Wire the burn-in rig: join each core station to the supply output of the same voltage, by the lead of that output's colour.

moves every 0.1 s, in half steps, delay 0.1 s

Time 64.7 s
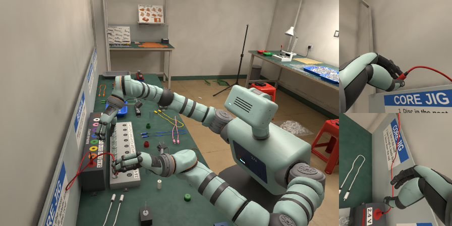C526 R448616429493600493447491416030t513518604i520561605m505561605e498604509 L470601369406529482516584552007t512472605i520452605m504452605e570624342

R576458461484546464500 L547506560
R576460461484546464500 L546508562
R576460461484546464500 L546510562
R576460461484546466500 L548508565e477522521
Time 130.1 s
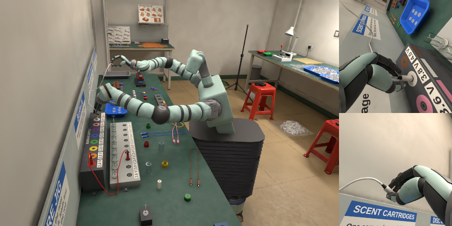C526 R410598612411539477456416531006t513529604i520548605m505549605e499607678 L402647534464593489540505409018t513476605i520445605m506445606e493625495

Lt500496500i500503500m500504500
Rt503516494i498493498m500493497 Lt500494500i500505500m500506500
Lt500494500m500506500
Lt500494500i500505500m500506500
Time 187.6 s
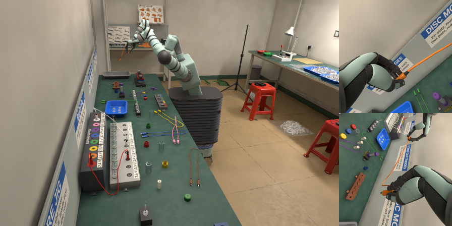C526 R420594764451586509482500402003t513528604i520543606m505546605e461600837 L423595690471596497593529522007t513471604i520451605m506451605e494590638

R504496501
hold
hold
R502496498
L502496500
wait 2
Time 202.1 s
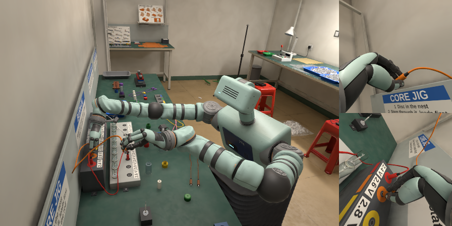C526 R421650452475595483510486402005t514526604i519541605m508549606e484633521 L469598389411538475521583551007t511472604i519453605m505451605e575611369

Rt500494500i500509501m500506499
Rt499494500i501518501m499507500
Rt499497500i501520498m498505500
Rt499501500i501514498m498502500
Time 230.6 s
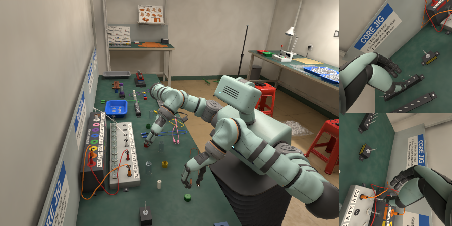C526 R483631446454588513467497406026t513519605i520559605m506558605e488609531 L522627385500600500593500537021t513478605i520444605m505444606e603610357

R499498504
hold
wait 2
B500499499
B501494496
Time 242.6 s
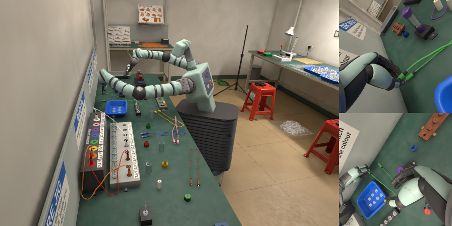C526 R417636682487527405458585530029t513518605i520561605m506560605e494617759 L384662649486599506532510406007t513470605i520450606m505451605e458639591

R491516459 L564456504529458510500
R489516460 L566458504531458510500
R489516460 L566458504531458510500
R489514460 L566460506531458510500
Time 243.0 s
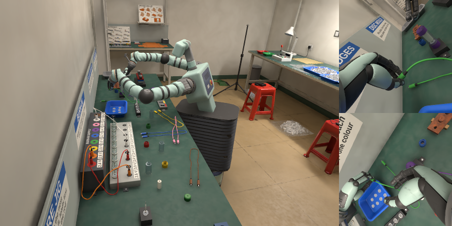C526 R414641673486527405457585530029t513518605i520561605m506560605e491619750 L397653650473594520558532425007t513470605i520450606m505451605e472633572

R491514463 L566462506529460510500
R494512469 L556468507523468509500
R497506479 L539476507517478506500
R497502490 L522484505512488502500
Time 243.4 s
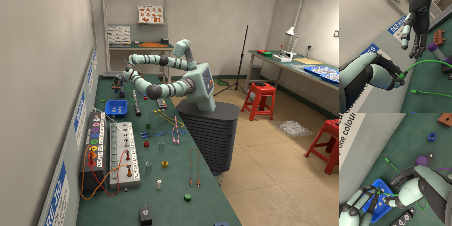C526 R412644666486527405457585530029t513518605i520561605m506560605e490621742 L408646651461588528571548448007t513470605i520450606m505451605e482623565

R501500496
hold
hold
L504496501
hold
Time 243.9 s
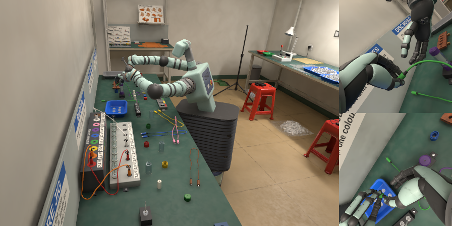C526 R411644665486527405457585530029t513518605i520561605m506560605e490622741 L409646652460587529572549451007t513470605i520450606m505451605e483623564

hold
L502498498
hold
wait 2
R505498495502502500500
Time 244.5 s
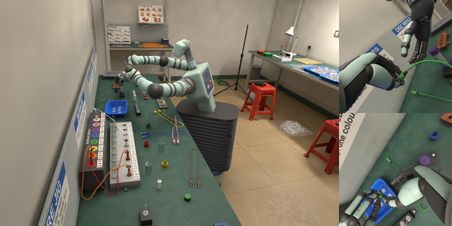C526 R411644665486527405457585530029t513518605i520561605m506560605e490622741 L409646651461587529572549451007t513470605i520450606m505451605e483623564

R504500484502506498500
R502502472504512497500
R500504466507514495500
R500504466506512497500
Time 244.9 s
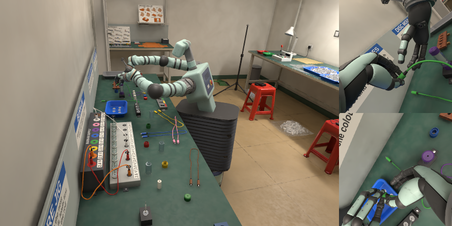C526 R410645659480531407462585536029t513518605i520561605m506560605e490620735 L409646651461587529572549451007t513470605i520450606m505451605e483623564

R502504472504508499500
R500504482502504500500
R501502490
hold
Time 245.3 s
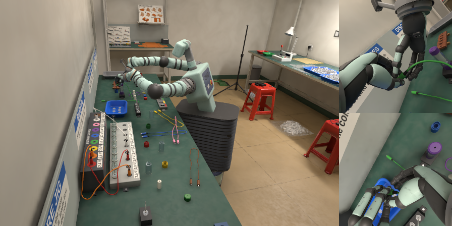C526 R410647655477533408464585539029t513518605i520561605m506560605e490620728 L409646651461587529572549451007t513470605i520450606m505451605e483623564

hold
Rt500503500i500498500m500498500
Rt500505500i500496500m500495500
Rt500505500i500496500
Rt500505500i500496500m500495500
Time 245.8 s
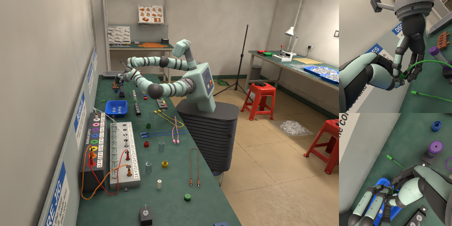C526 R410647654476533408464585539022t513522605i520557605m506556605e490620728 L409646651461587529572549451007t513470605i520450606m505451605e483623564

Rt500504500i500496500m500495500
Rt500504500i500496500m500495500
Rt500504500i500495500m500495500
Rt500505500i500495500m500495500
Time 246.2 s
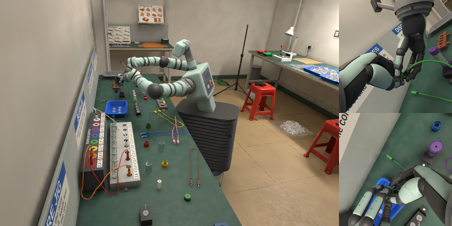C526 R410647654476533408464585539012t513527605i520552605m506551605e490620728 L409646651461587529572549451007t513470605i520450606m505451605e483623564

Rt500505500i500495500m500495500
Rt500502500i500495500m500495500
Rt500500499i500495500m500500499
hold
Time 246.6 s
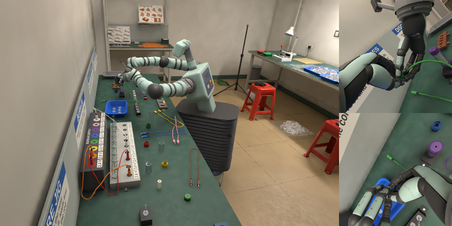C526 R410647655476533408464585539008t513527605i521548606m506548606e490620728 L409646651461587529572549451007t513470605i520450606m505451605e483623564

Rt500508498i499498499m499496499 Lt501484494m500508496
Rt500513497i499497498m499494498
Ri499496498
hold
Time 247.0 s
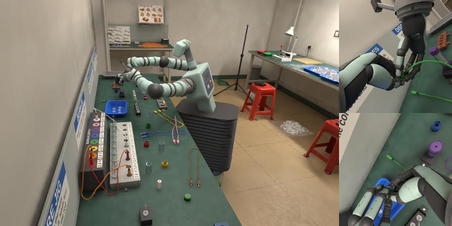C526 R410647654476533408464585539005t513529605i520548606m505547605e490620728 L409646651461587529572549451007t513470605i520450606m505451605e483623564

hold
Lt500492497i500504498m500504498
Lt500499500i500501500m500501500
Lt500501500i500499500m500499500
Ri498494498m500494498 Lt500501500i499498500m500498500
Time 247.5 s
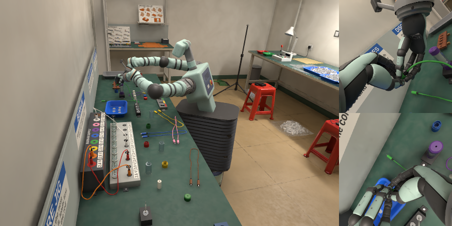C526 R410647654476533408464585539005t513530605i521548606m505547605e490620728 L409646651461587529572549451009t513471605i520450606m505450605e483623564

Lt500502500i499498500m500498500
Lt500502500i500497500m500497500
Rt501511496 Lt500506500i500494500m500495500
Li501496500
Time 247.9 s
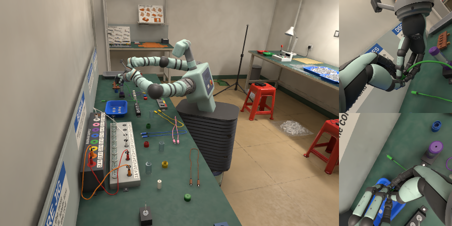C526 R410647654476533408464585539005t513530605i520548605m505547606e490620728 L409646651461587529572549451014t512473605i519447606m505447605e483623564

Rt501510497i499495498
Lt500501500
hold
Rt500510497m500495497
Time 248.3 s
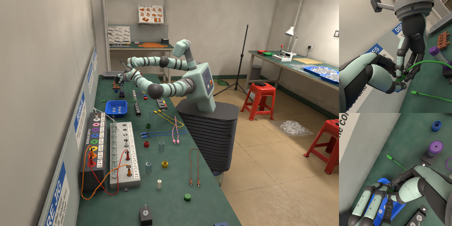C526 R410647654476533408464585539005t513529605i520548605m505547606e490620728 L409646651461587529572549451022t512478605i520444606m505444605e483623564

L504494501
L506488497
L513476494
R506496501502498502500 L519464490
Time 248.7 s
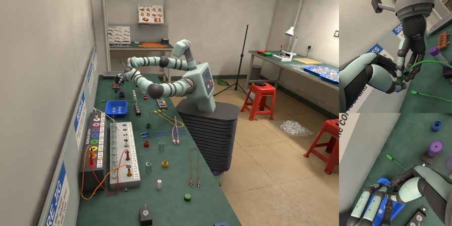C526 R410647654476533408464585539005t513529605i520548605m506547605e490620728 L410645651461587529572549451021t512478605i520444606m505444605e485620564

R512494502505490507500 L515464490498500500500
R518494500510480513500 L505472493494504499500
R522496499516470520500 L488490498490512497500
R527498497521460527500 L469510504487520494500
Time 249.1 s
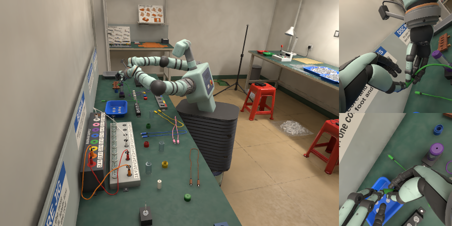C526 R412647654484537408454579540005t513529605i520548605m506547605e490620731 L411638649462588527571547448021t512478605i520444606m505444605e485618564

R531498498524456529500e500498516 L457524509483526494500
R531496498524456529500e500496512 L450532512481528494500
R533494496524454529500 L448534514479530493500
R535494496524454529500 L450536516478530495500
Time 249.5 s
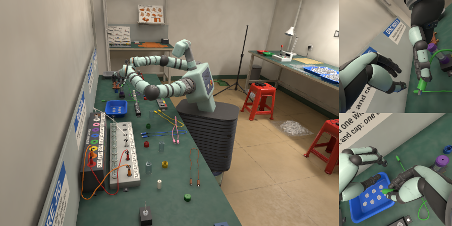C526 R418647653504552414426559532005t513529605i520548605m506547605e490618734 L401645650472593522561535429021t512478605i520444606m505444605e472631572

R535496494524456529500 L450536516480530495500
R533494494522456529500 L448536514479528493500
R533494494522454529500 L448534514479528493500
R533496494524454529500 L448534514478528495500
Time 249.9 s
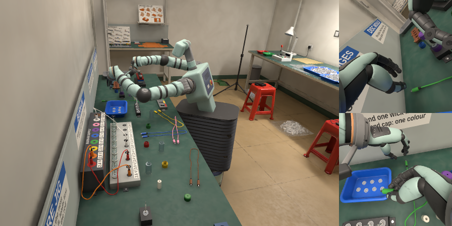C526 R426647652517569430407535512005t513529605i520548605m506547605e490619737 L389654653482598513544520412021t512478605i520444606m505444605e460638587

R533494494524456529500 L448534514478528495500
R533494494523458527500 L450532512480526495500
R529496496517464522500 L460526511484522496500
R523496497512474516500 L475518507486514498500
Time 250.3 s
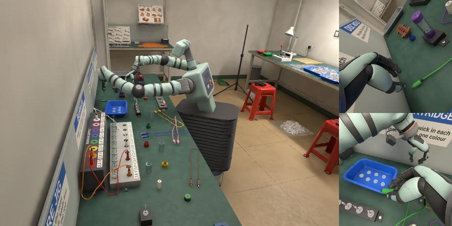C526 R432648652521584450402515484005t513529605i520548605m506547605e490618738 L377663656489599502524505403021t512478605i520444606m505444605e451637609

R514496498507486509500 L490506503490506501500
L498500500496502501500
hold
R504496502500500500500
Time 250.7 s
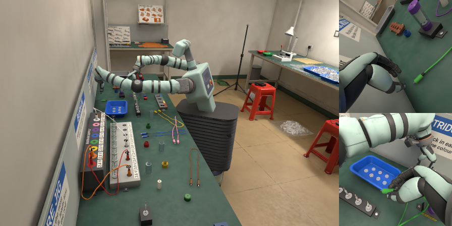C526 R434648651520587456404510476005t513529605i520548605m506547605e490618738 L374665656490599498518500402021t512478605i520444606m505444605e450635616

R504496502
hold
hold
hold
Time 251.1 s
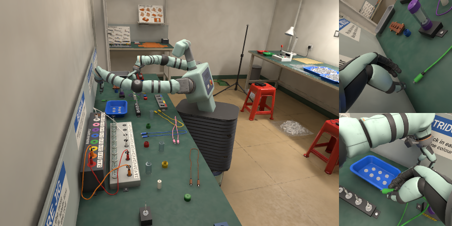C526 R434648651520587456404510476005t513529605i520548605m506547605e490618738 L374665656489599498519500402021t512478605i520444606m505444605e450635616

L510504503
L513516508
L517534510
L517548510
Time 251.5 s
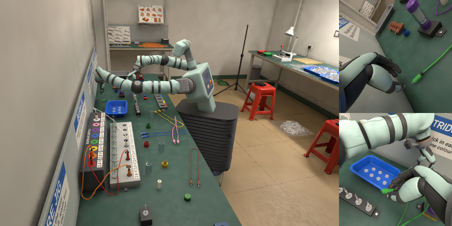C526 R434648651520587456404510476005t513529605i520548605m506547605e490618738 L375668657489599497519500402021t512478605i520444606m505444605e450638613

L513550508
L507546505
L506536503
L506524501
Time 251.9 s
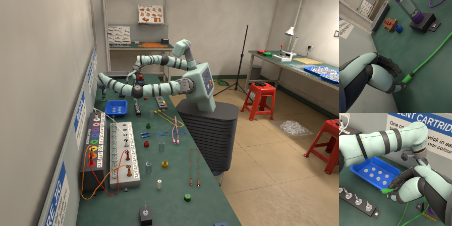C526 R434648651520587456404510476005t513529605i520548605m506547605e490618738 L377680659489599497519500402021t512478605i520444606m505444605e451645611

L504514501
L504508501
hold
hold
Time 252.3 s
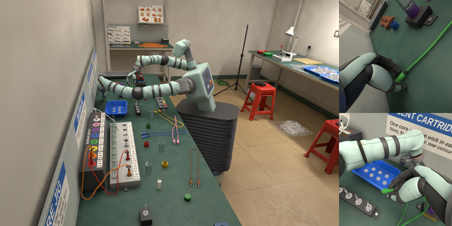C526 R434648651520587456404510476005t513529605i520548605m506547605e490618738 L377683659489599498519500402021t512478605i520444606m505444605e452646611

hold
L506498501t500495500i500504500m500503500
Lt500493500i500507500m500505500
Lt500493500m500505500
Lt500493499i500508499m500505500
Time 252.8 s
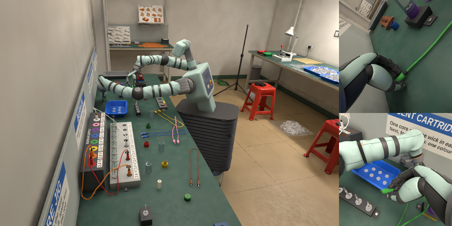C526 R434648651520587456404510476005t513529605i520548605m506547605e490618738 L377683659489599498519500402013t512473605i520447606m505447605e452646611

Lt500493499i500508499m500505500
Lt500497499i500503499m500501499
Lt501491497i499505498m500503498
Lt502484494i498507497m500506497
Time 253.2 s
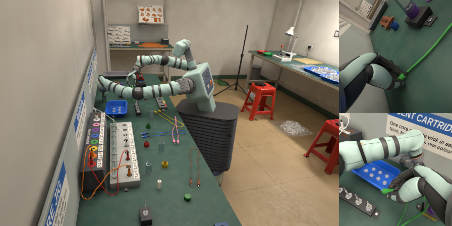C526 R434648651520587456404510476005t513529605i520548605m506547605e490618738 L377683659489599498519500402009t512471605i521450606m505450606e452646611

Lt502481493i498509497m499508497
Lt502483493
Li498510496
R504492502502498502500 L504492499
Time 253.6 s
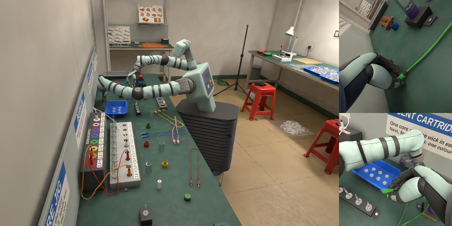C526 R434648651520587456404510476005t513529605i520548605m506547605e490618738 L377683659489599498519500402006t512469604i521450606m505450605e452646611

R504484502503494504500 L504484499t503484494
R506474503505490509500 L504466501
R509466505509486511500 L506450501501500504500
R511456507512482516500 L508430501503500508500
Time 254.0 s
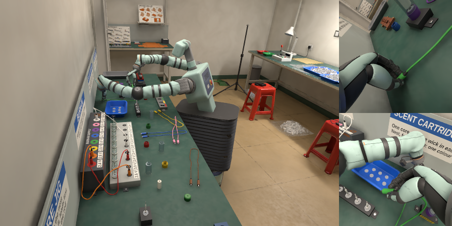C526 R434644652518590460405506470005t513529605i520548605m506547605e490616737 L377679659489599498519500402006t512470604i521451605m505450605e451644610

R511448507514478518500 L508412499504500513500
R511442507514476518500e507472491 L510398499506500517500e503464478
R511442507516474520500 L512388500507500521500e505462474
R511442509516474520500 L514382498509500523500e507464475
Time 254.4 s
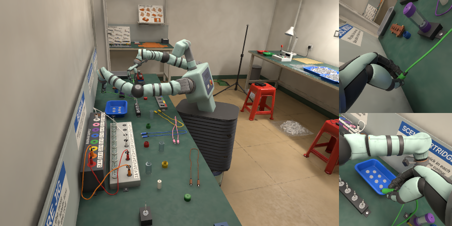C526 R436633654512595472411498455005t513529605i520548605m506547605e492609736 L378659658478598501518506402006t512470604i521451605m505450605e453636603

R513442510516474520500 L512380498509500525500
R513442508516474520500 L512380500509500527500
R513444510516474520500 L514380500509498527500
R514446518516474520500 L519388496509498523500
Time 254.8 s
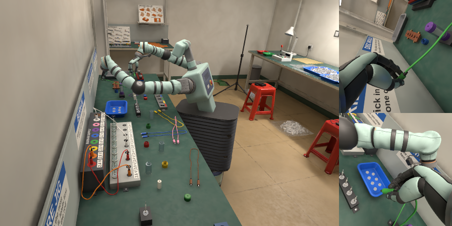C526 R437621656501599486423491437005t513529605i520548605m506547605e494604735 L379633658459591507517516403006t512470604i521451605m505450605e455628599

R516448530514476520500 L523400493507500521500
R520454547514476520500 L534418490506500517500
R524460564516476518500 L542434485504500513500
R528466580516476518500 L551452482
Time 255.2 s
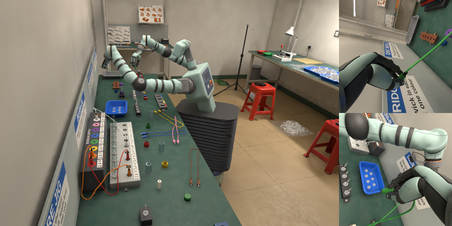C526 R440611664487599496438488422005t513529605i520548605m506547605e496600742 L385613656446583512515523404006t512470604i521451605m505450605e458623594

R531470593514476518500t501512496m499494497 L559464479
R531472601514476518500t501513496i499494498m499493497 L563470478
R531472603516478518500t501514495 L564474476500500500500
R531472605516478516500 L566474474
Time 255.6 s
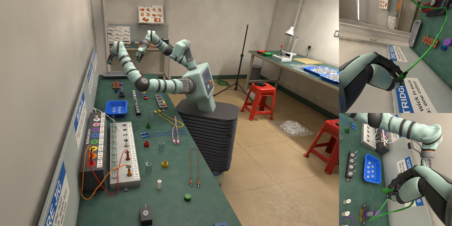C526 R446605685472596503455490411005t513530605i520548605m505547605e500601761 L397605651444582512514524404006t512470604i521451605m505450605e464620584

R531472603514476516500 L566474474
R531474601514476516500t501513496 L562474476
R530476597514478516500 L559476479
R526480582512482514500 L551480482
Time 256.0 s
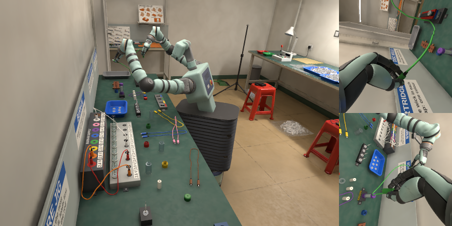C526 R452599707458591507473495404005t513530605i520548605m505547606e507604776 L411600646444582512514524404006t512470604i521451605m505450605e472617576

R520482565511486509500 L540484485
R514488546507490505500 L530488488
R510492530504494502500 L519490492
R506494515502498502500
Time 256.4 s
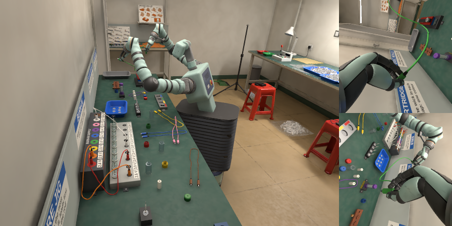C526 R455596720451587508483499401005t513530605i520548605m505547606e511605782 L418597643444582512514524404006t512470604i521451605m505450605e476615572

L504496501
hold
hold
B500501501
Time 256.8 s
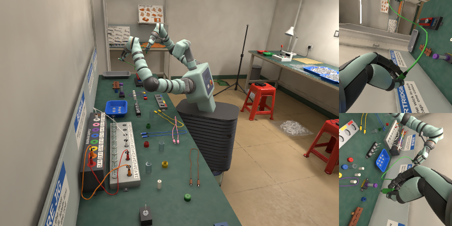C526 R455596721451587508483500401005t513530605i520548605m505547606e512605782 L419597642444582512514524404006t512470604i521451605m505450605e476615572

B499505504
R502498500 B498512510
B497520517
B495527523
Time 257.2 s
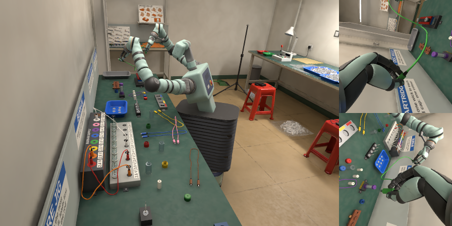C526 R453596713450587506486499401005t513530605i520548605m505547606e507605775 L419597634444582510517523404006t512470604i521451605m505450605e478615564

B494534529
B493540535
B491545539
B490550544
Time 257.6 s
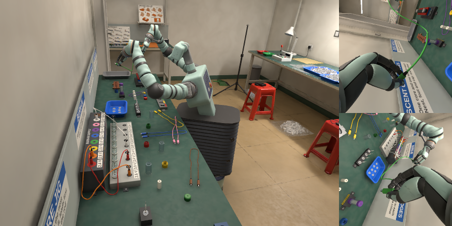C526 R446596682450587501497500400005t513530605i520548605m505547606e494605750 L421597600443582504527524407006t512470604i521451605m505450605e487615537

B489555548
B488559552
Lt504483494i497510496m500508496 B487563554
B487566557
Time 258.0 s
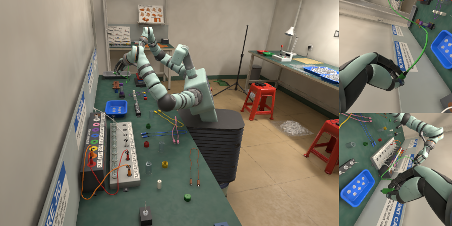C526 R443596634451587494512500401005t513530605i520548605m505547606e480605709 L430597549443582496541524412006t512470605i520451605m505451605e506615497

B486567559
B485568560
B485569560
Lt502482493m500506497 B486569560
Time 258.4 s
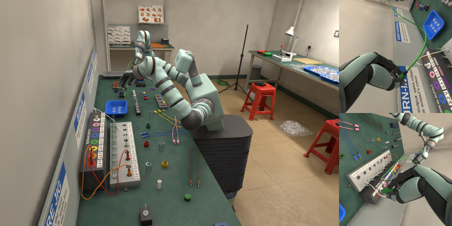C526 R448596579453587485530500405005t513530605i520548605m505547606e471605659 L452597492445582485557524421006t513470605i520451605m505452605e536615456

L504496502 B486568559
B486566557
B487563555
B488560553
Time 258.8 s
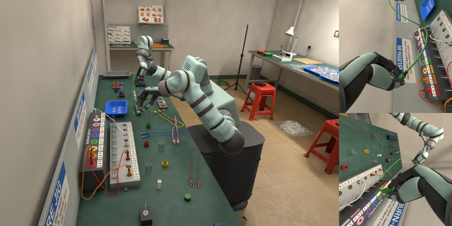C526 R463596527456587477547500412005t513530605i520548605m505547606e471605610 L482597442449582476570524432006t513470605i520451605m506451605e571615422

B488556549
B489552545
R501496506 B491547541
B493541536
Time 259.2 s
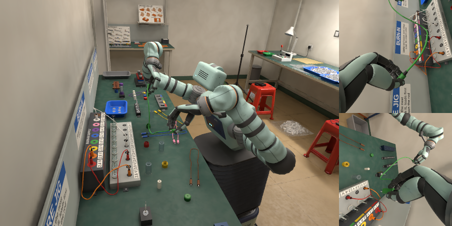C526 R482596488460587471559500419005t513530605i520548605m505547606e477605572 L513597407452582469579524443006t513470605i520451605m506451605e603615399

B494534530
Lt501483493i499509496 B495528524
B496521518
B497514512
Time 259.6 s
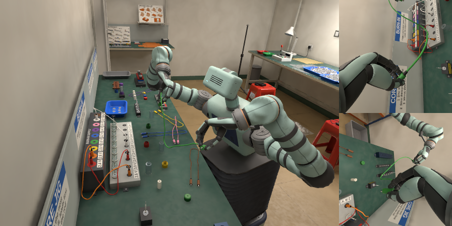C526 R494596468462587468565500424004t513530605i520548605m505547606e483605552 L531597390455582465583524449006t513470604i520451605m506451605e621615389

B499507507
hold
hold
hold
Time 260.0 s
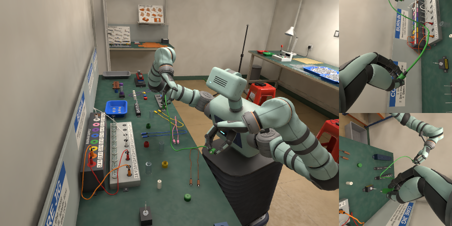C526 R496596466463587467566500425004t513530605i520548605m505547606e484605548 L533597388456582465583524450006t512470604i520451605m506451605e624615388

hold
hold
hold
hold
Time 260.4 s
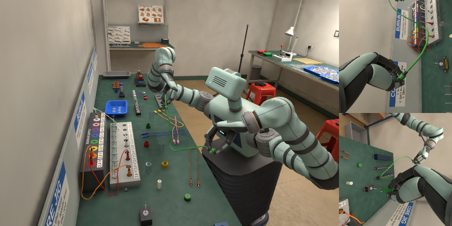C526 R496596465462587467566500425004t513530605i520548605m505547606e484605548 L534597388455582465583524450006t512470604i520451605m506451605e625615388

hold
hold
Rt501512496i498493497
hold
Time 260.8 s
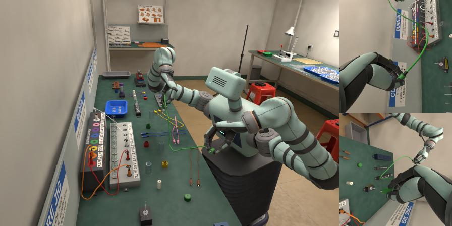C526 R496596466462587467566500425004t513530605i520548605m505547606e484605548 L534597388455582465583524450006t512470604i520451605m506451605e625615388

R493502505500502500500 L495496505502498502500
R477510507500506500500t500509497i499495498m500495498 L485496508507496505500
R452524510500510498500 L466496512513492510500
R428536515499516496500 L450496516520488517500
